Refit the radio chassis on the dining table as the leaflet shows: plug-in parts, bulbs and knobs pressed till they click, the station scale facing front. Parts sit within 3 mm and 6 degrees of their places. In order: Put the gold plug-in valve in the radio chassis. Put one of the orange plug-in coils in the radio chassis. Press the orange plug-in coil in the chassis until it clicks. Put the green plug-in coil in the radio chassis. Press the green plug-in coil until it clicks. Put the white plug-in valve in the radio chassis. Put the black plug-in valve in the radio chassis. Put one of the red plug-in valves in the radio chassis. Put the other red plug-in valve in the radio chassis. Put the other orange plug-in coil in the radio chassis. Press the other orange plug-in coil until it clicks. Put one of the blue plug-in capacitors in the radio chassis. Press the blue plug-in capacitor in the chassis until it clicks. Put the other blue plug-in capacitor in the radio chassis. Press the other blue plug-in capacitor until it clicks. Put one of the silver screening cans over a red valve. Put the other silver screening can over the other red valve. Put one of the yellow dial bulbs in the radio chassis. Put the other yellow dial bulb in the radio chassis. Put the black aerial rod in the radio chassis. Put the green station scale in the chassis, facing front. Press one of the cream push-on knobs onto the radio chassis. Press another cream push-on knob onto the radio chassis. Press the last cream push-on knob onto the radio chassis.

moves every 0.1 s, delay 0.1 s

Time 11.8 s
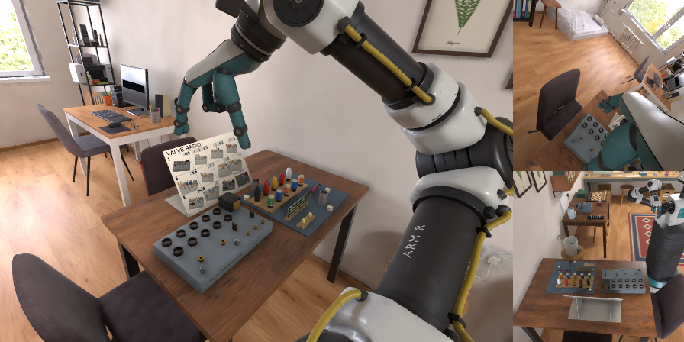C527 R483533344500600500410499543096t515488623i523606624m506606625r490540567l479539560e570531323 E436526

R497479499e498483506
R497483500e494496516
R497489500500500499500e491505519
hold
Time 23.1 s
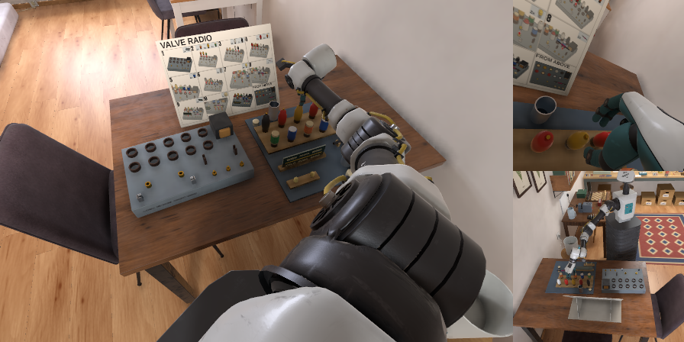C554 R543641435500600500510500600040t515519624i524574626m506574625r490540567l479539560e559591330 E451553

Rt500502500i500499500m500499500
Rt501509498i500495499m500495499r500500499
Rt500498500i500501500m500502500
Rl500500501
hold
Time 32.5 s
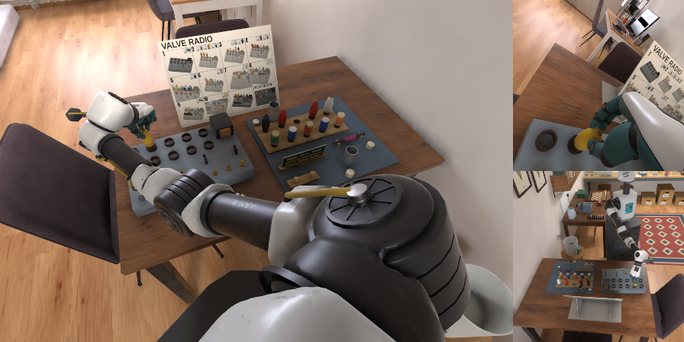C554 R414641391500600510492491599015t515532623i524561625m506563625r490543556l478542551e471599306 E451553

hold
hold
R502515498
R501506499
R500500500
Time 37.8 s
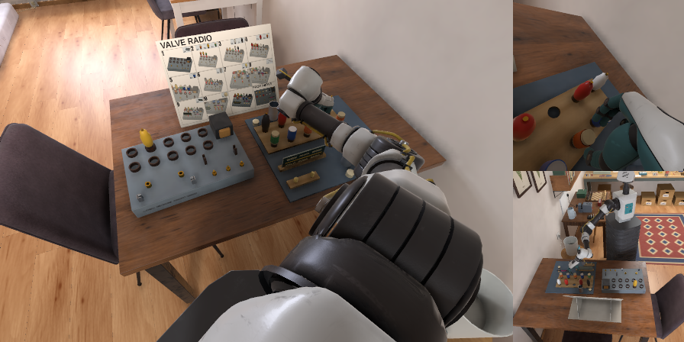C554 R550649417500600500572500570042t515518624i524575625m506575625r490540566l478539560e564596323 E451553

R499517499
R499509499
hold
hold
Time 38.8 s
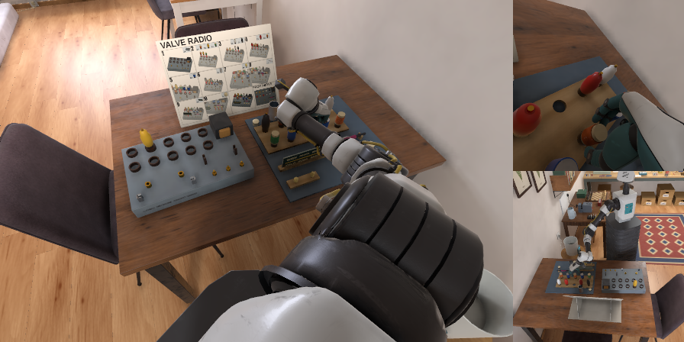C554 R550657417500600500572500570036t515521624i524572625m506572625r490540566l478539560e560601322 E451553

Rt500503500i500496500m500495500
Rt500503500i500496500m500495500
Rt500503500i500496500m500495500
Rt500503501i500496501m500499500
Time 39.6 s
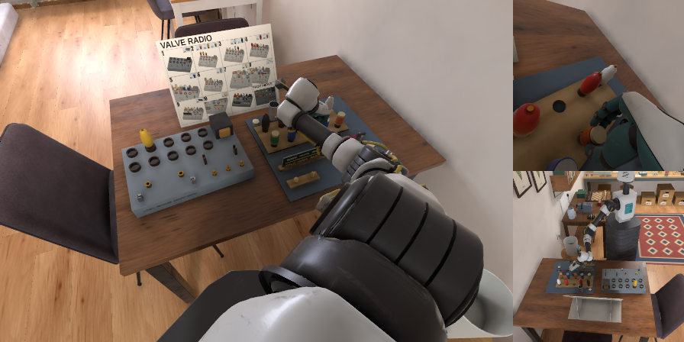C554 R550657417500600500572500570026t515523625i524564626m506565626r490540566l478539560e560601322 E451553

R499496499r500500497l501500497
R498482498t501514497i499493498m500492498r500500497
R495466498500499500500i499492498m500491498r500500497l500500498
R486453496500495500500t501515496m500491497r500500497l500500498
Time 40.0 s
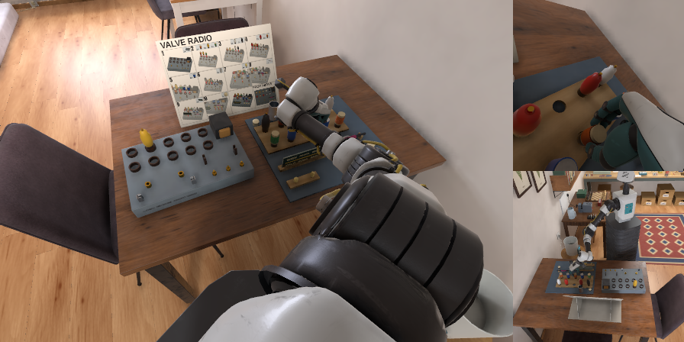C554 R550655416500600500572500570023t515526624i524564625m506564625r490540563l479540557e561600322 E451553

R476451493500492500500t501518495i499492497m499490496r500500497l500500498
R466458491500490500500t501520494i499491497r500501497l500501498
R459469490500488500500r500501497l500501498
R451480489500485500500m500490496l500501498
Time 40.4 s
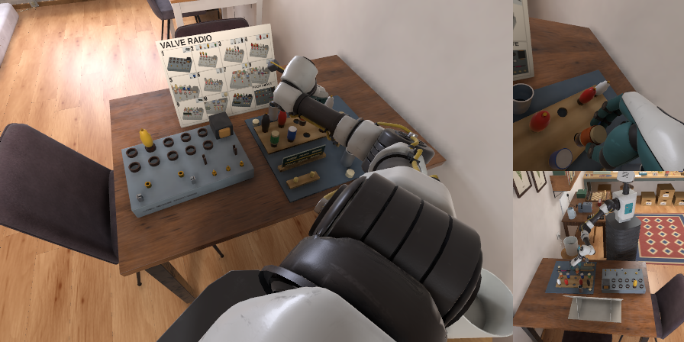C554 R542638415500600500565500576022t515526624i524563625m506563626r490540559l479540554e568591325 E451553

R446487487499484500500r500501498l500501498
R442489487499483500500
R443490487500483500500
R443491486500483501500t502519495r499502499
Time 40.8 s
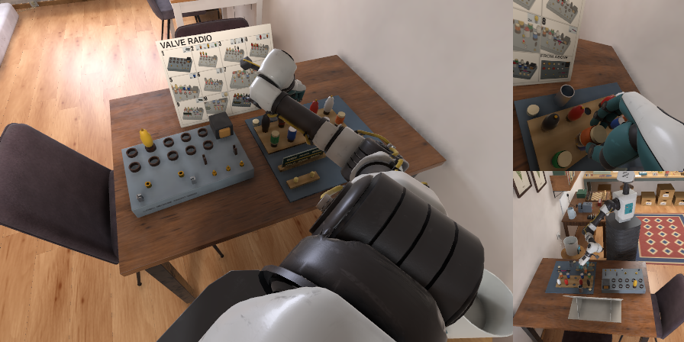C554 R521632410500600500548500588022t515526624i524563625m506563626r490541557l478541551e558600324 E451553

R444491486500483501500
R444490486500483500500
R443490487501483500500
R444490487500483500500
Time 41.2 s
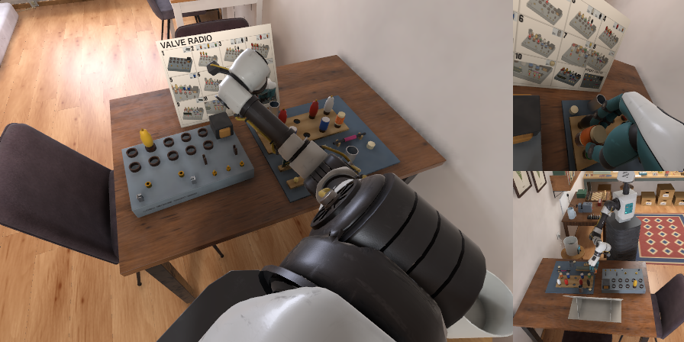C554 R499629405500600500525500597022t515526624i524563625m506563626r490543556l478542551e539610322 E451553

R444491486500483500500
R445490486500483500500
R444490486500483501500
R444489486500483501500
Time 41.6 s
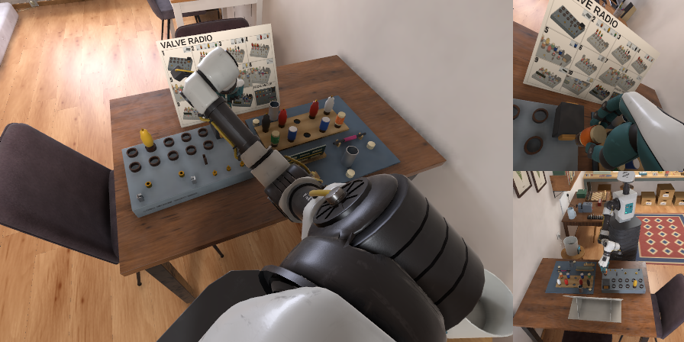C554 R476626400500600500502500600022t515526624i524563625m506563626r490543556l478542551e519614318 E451553

R444491486500483500500
R444490486501483500500
R445490486501484501500
R444490486500483501500
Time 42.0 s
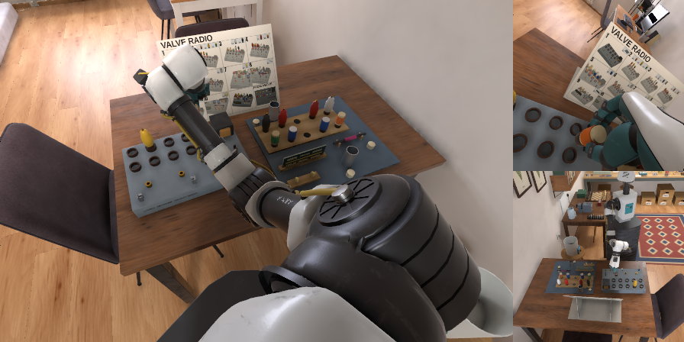C554 R454622395501600500478500598022t515526624i524563625m506563626r490543556l478542551e501612314 E451553

R445490486500483500500
R444489486500483500500
R445490486500484501500
R446494486500484501500
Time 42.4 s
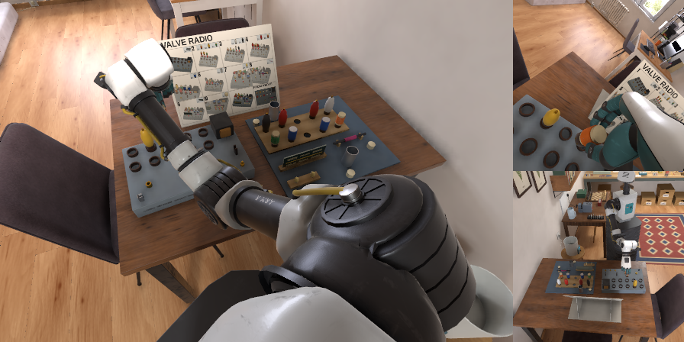C554 R431619390501600500456501590022t515526624i524563625m506563626r490543556l478542551e485605311 E451553

R449500486501484501500
R456513488501486501500
R463527490500489501500
R472540492500492500500
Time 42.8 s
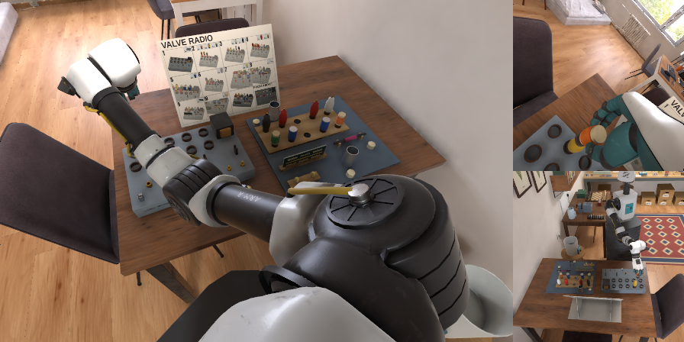C554 R411620385500600500438500578022t515526624i524563625m506563626r490543556l478542551e475598309 E451553

R479545494500494500500
R488543496501496501500
R496533498
R501519498
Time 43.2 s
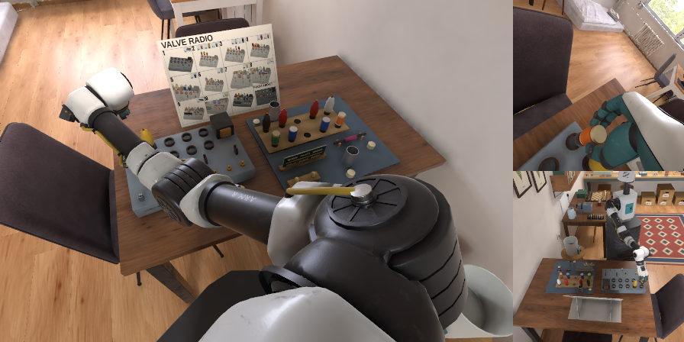C554 R402637383500600500430500572022t515526624i524563625m506563626r490543556l478542551e472596307 E451553

hold
R501498499
hold
hold
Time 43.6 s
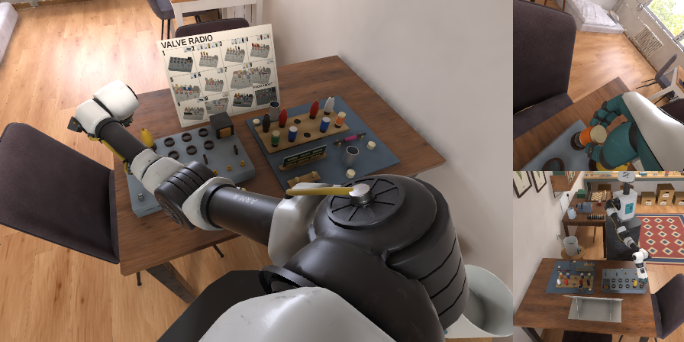C554 R401642383499600500430499572022t515526624i524563625m506563626r490543556l478542551e473597307 E451553

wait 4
R500498501499500497500
R499499503499500495500
R499499502
R500500499
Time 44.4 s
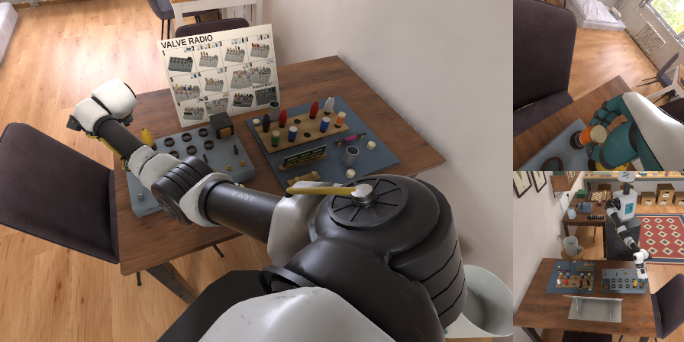C554 R401642384503600499430502572022t515526624i524563625m506563626r490543556l478542551e471594308 E451553

R501500498
R501500498
R501503498
R500504499
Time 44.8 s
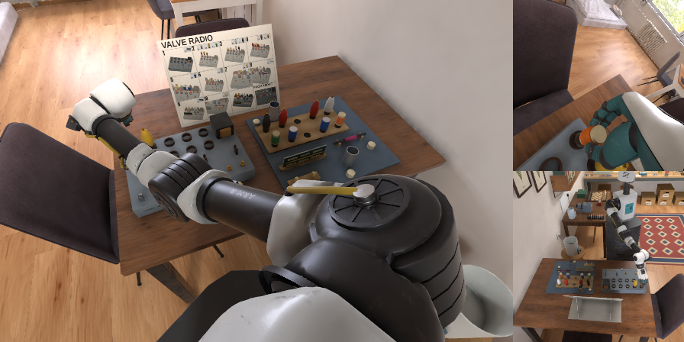C554 R401643384504600499430503572022t515526624i524563625m506563626r490543556l478542551e471594309 E451553

R500505499
R500504499
R501503498
hold
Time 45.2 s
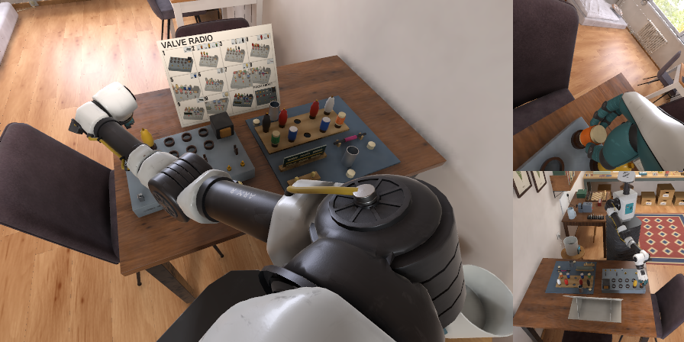C554 R401646384504600499430503572022t515526624i524563625m506563626r490543556l478542551e471593309 E451553

hold
hold
R500498499t501510498i499496499m500494498
R500499499t500501500i500499500m500499500
R500497499t500498500i500502500m500502500
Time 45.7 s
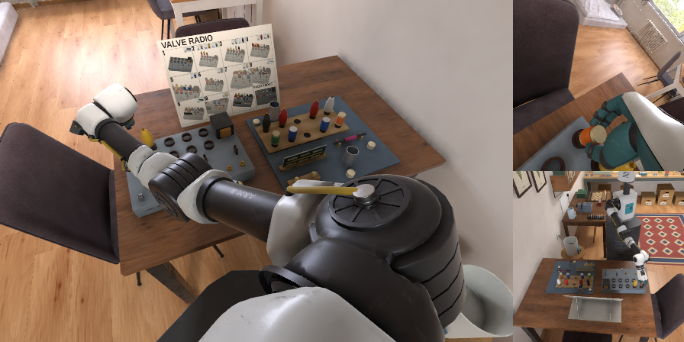C554 R401646384504600499430503572023t516525624i524564625m506563626r490543556l478542551e471594309 E451553

R500494498t500496500i500504500m500504500
R500488498t500495500i500507500m500509500r500499502l500499501
R500483498m500508499r501497503l500499504
R501481498t500500499i499504500m500504499r500499505l500499503
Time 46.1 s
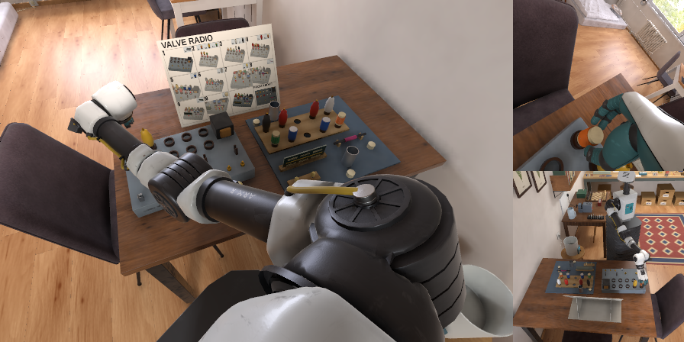C554 R401644384504600499430503572034t515520625i525569625m506570626r490542557l478541552e471593309 E451553

R501483498t500502500r500499504l501499505
R501489498
Rr500500502l501499504
R500497499r500500502
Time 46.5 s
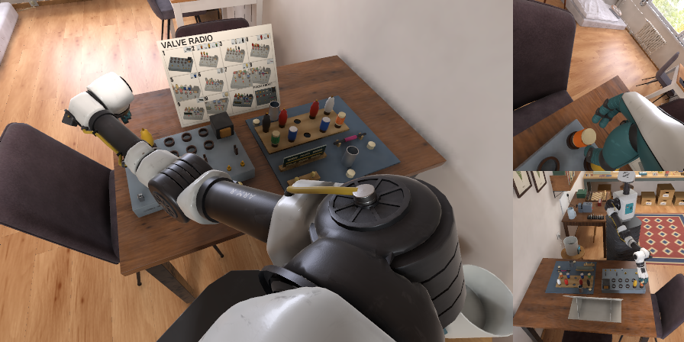C554 R402639384504600499430503572035t515522625i524572625m506573625r490541562l478540557e471594309 E451553

Rr500500502
Rr500500502
R500498498t500506500i500495500m500495500r500500503
R499499497
Rt500506500i500495500m500495500
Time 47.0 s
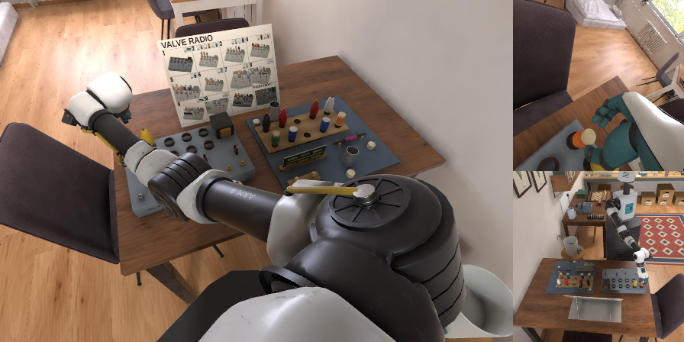C554 R402639384504600499430503572033t515523625i523571625m506571625r490541565l479539559e471593309 E451553

R500500497t500505500i500495500m500495500
R500500498t499505500i500495500m500495500
Rt499504500i500495500m500495500
R500499499t500505500i500495500m500495500
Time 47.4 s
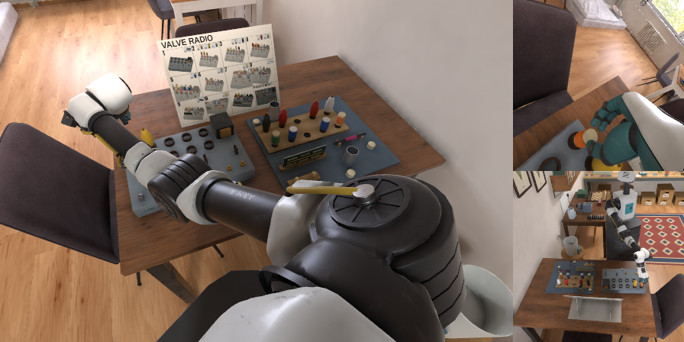C554 R401639383504600499430503572018t515531625i524564625m506564625r490540566l479539559e471594308 E451553

Rt500505500i500495500m500495500
R501499498t500505500i500495500m500495500
R501499498t500505500i500495500m500495500
R501502498t500505500i500495500m500495500
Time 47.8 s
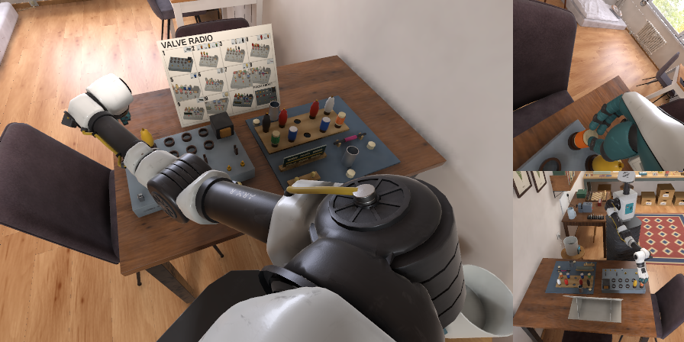C554 R401639384504600499430503572006t515536625i524558626m506558625r490540566l479539559e471593308 E451553

R500504498t500506500i500494500m500495500
R501511498t500504499i500498499m500499499
R503522496t501511496i499495498m500495498r500500498l500500499
R505527495t502519492i498492496m499492496r500500497l500500497
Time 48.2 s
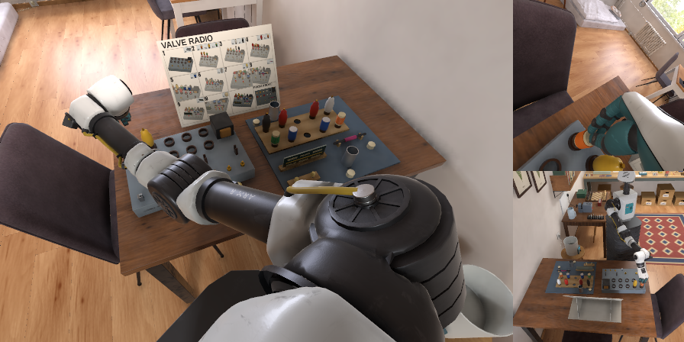C554 R401640384503600500430502572000t515541625i524552626m506553625r490540566l479539559e470594309 E451553

Rt502522490i497488495m499489494r500500497l501500497
R503526497m499491495r500500497
Ri497490496r500500497l501501498
Rr500500497l501501498
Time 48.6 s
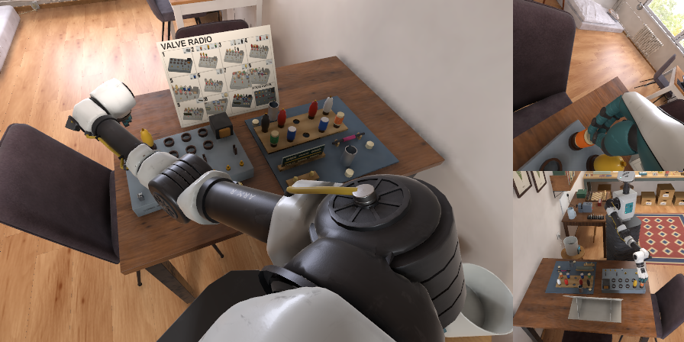C554 R400641385501600501430500572000t515544624i524550625m506550624r490540563l479539556e469594310 E451553

R502523497r500500497l500500498
R502508498r500500497l500500498
R500494500l500500498
R500490500r500501498l500501498
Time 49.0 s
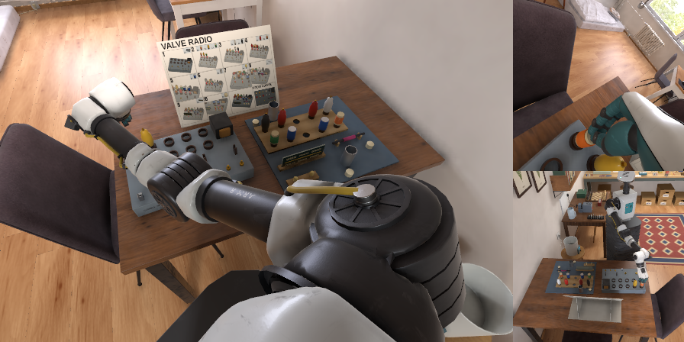C554 R400641385502600500430501572000t514545623i523550625m506550624r490540559l479540554e469593310 E451553

Rr500501498
Rt503520491l500501499
Rr499501499l500501499
R500497498500500500500
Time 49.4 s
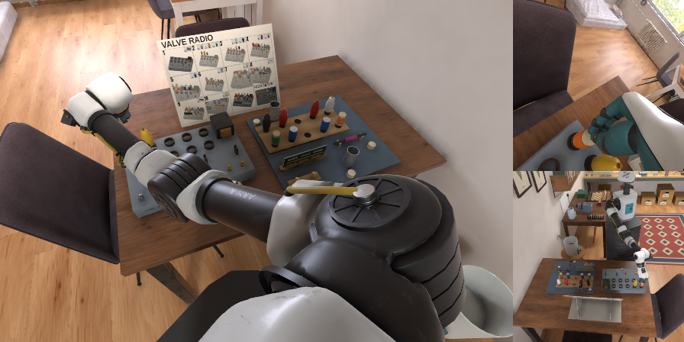C554 R401639383504600499430503572000t515546623i523551625m506551624r490541557l479541552e471593308 E451553

Rr500501499
Rt502517493i498492497m499493497r500501499l500501499
R507493500500499500500t502512494i499495498m499496498
R518483501500497500500t502496498i501507500m500508500r500499504l500500502
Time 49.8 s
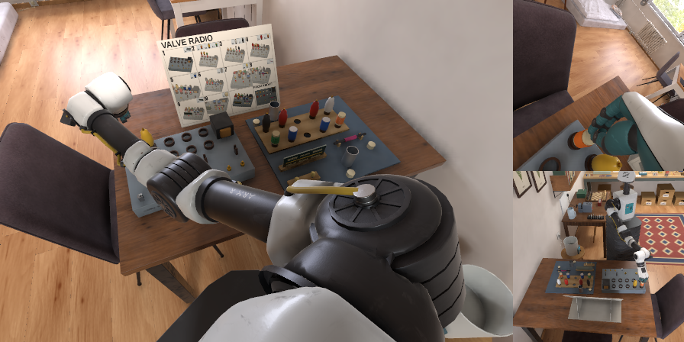C554 R401639384504600499430504572000t515546623i523551625m506551624r490542556l478542551e470593308 E451553

R532476504500495500500t501478500i502519501m500521501r500498509l501497507
R543475506500493501500t500472501i502521501m500524502r500500506l501498505
R551481508500491500500i500518500m500517501r500500503l500499503
R555490508500491500500r500500502l500500502
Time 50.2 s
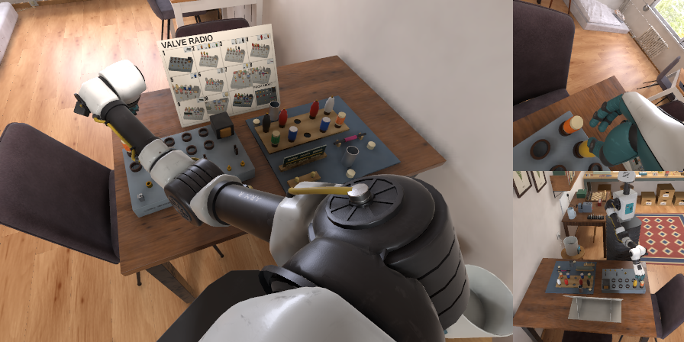C554 R412631385503600500426503567025t516528623i525568626m505569626r490541563l479540556e478600310 E451553

R556498508499491500500t500497501i499503500m501501500r500499503
R555504508499491500500r500500502l500500502
R555506508499490500500t500501501i499499500r500500501
R556508508500490500500t500501500r500500501
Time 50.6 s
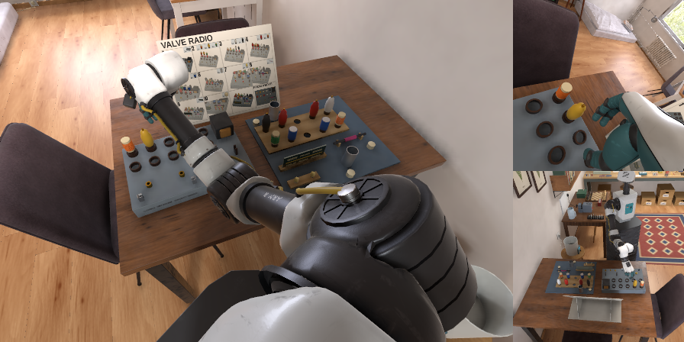C554 R433630389503600500418502558043t515517624i524576626m506576626r490540565l478540558e495608315 E451553

R555508508500491501500l501500501
R555508509499491501500
R554507509499491501500l501499501
R554507508500491501500
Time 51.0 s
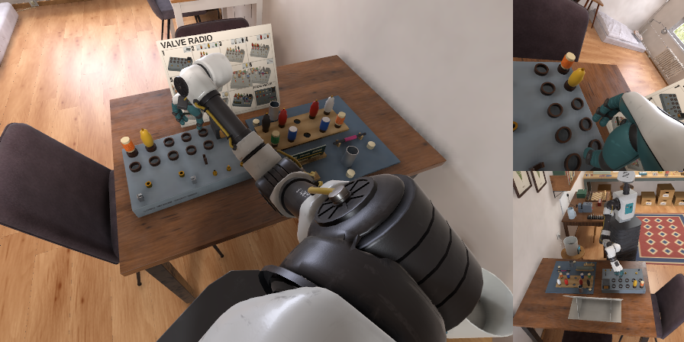C554 R455634393502600500411502546042t515518624i523575626m506576626r490540566l479540559e520611322 E451553

R555508508500491500500
R555508508500491501500
R555508508499491501500
R554508508499491501500
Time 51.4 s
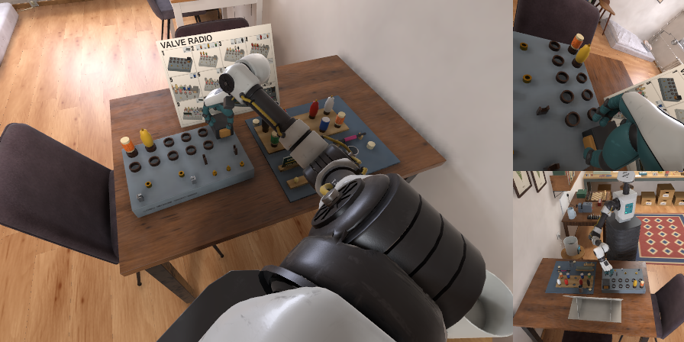C554 R477638397502600500406501535042t515518624i523575626m506576626r490540566l479539560e545604326 E451553

R554508508500491500500
R555509509500491500500
R553509508500491501500
R552509508500491501500
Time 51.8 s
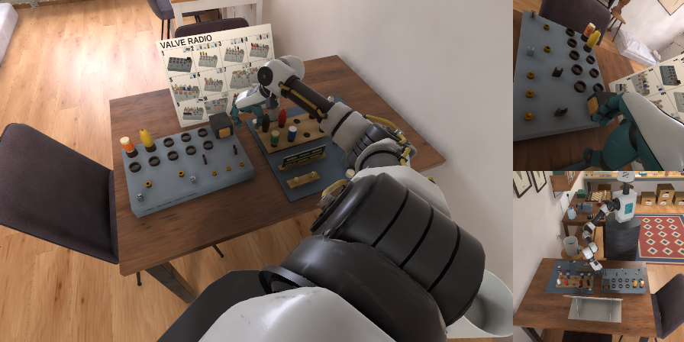C554 R498642400501600500403501522042t515518624i523575626m506576626r490540566l479539560e563590328 E451553

R545510506500492501500
R535512504499494500500
R522511502499496500500
hold
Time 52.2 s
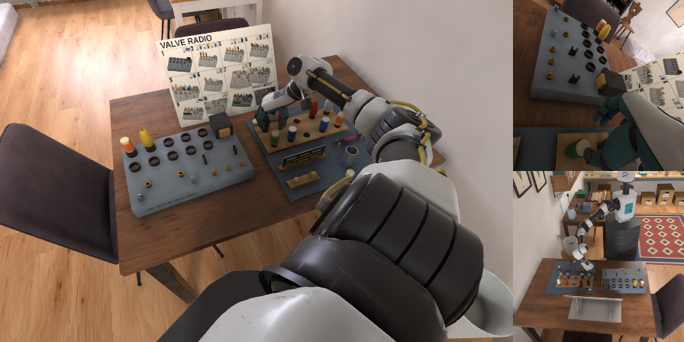C554 R517647404500600500401500512042t515518624i523575626m506576626r490540566l479539560e568583330 E451553

R502500498
hold
R500498498
R499500498
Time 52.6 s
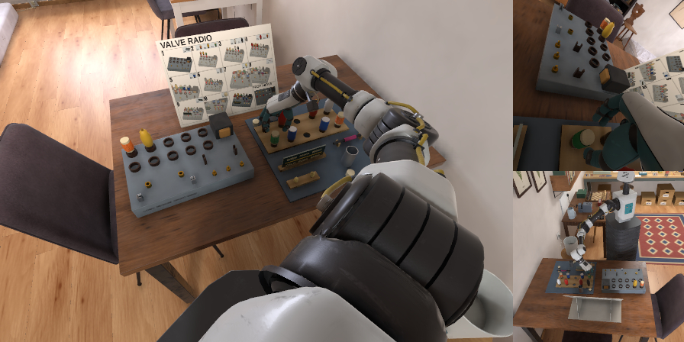C554 R519648404500600500401500510042t515518624i523575626m506576626r490540566l479539560e567584330 E451553

R499508498
R499517498
R499521498
R499518498
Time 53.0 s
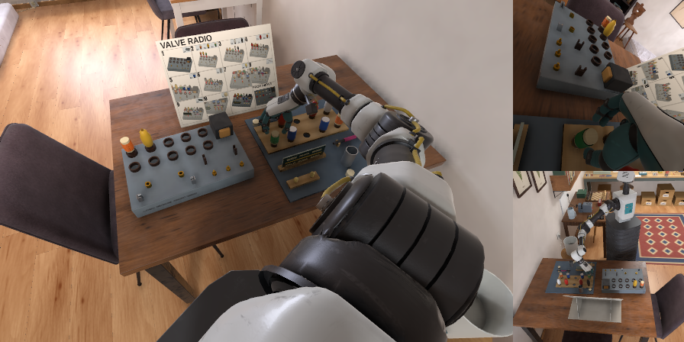C554 R519652404500600499401500510042t515518624i523575626m506576626r490540566l479539560e565586329 E451553

R500510498
hold
hold
hold
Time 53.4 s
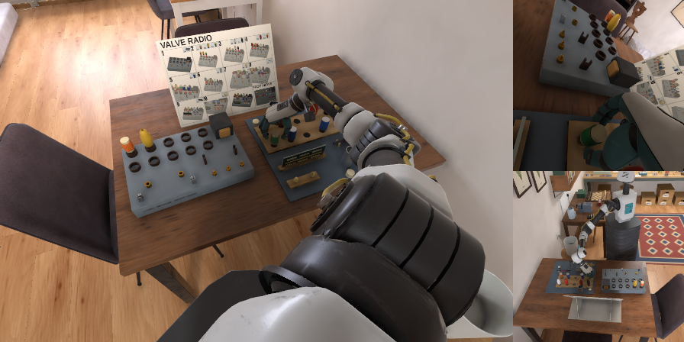C554 R519657403500600499401500510042t515518624i523575626m506576626r490540566l479539560e562590329 E451553

Rt500505500i500494500m500494500
hold
Rt500505500i500494500m500494500
Rt500504500i500494500m500494500
Rt500504500i500494500m500494500
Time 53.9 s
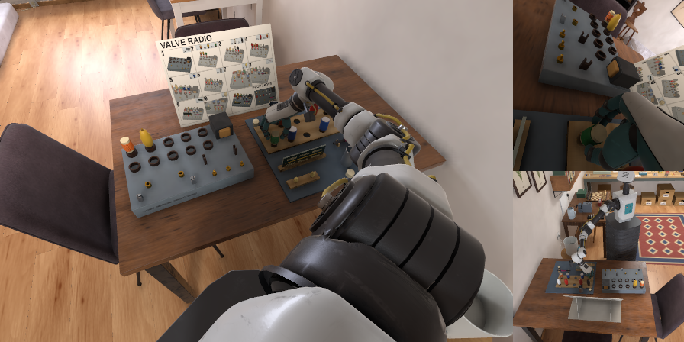C554 R519657404500600500401500510031t515523624i523569626m506570626r490540566l479539560e562590329 E451553

Rt500504500i500494500m500494500
Rt500501499i500498499m500498499
Rt500508498i500496498m500496498r500500499l500500499
Rt501516496i499493498m500494497r500500497l500500497
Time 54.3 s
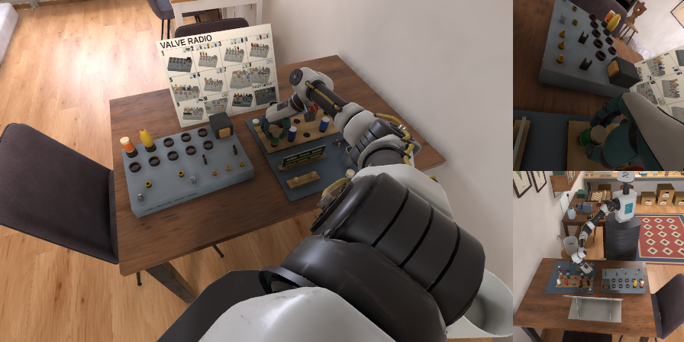C554 R519657404500600500401500510025t515524625i524564626m506565626r490540566l479539560e562590329 E451553

Rt502520495i499491498m499492497
R498490498r500500497l501500497
R496475498t502519495i498490497m500490496r500500497
R488465498501501500500r500500497l501501498
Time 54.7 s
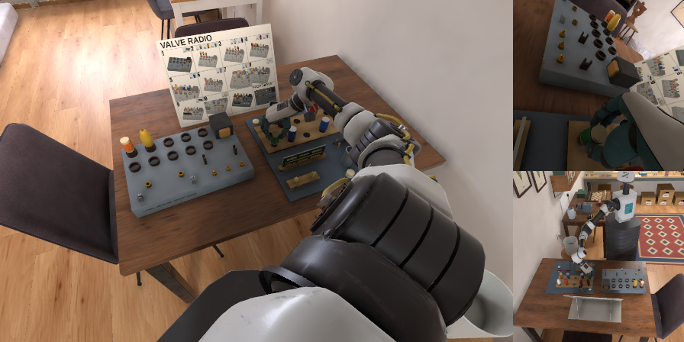C554 R519657403500600499401500510022t515526624i524564626m506564625r490540564l479539557e563590329 E451553

R475464497i498489497m500492497r500500497l500500498
R462467494500502500500
R453468494500503500500i498488496m500496498r500500497l500500498
R450470494500503500500t502515496i498488496m500498499l500501498
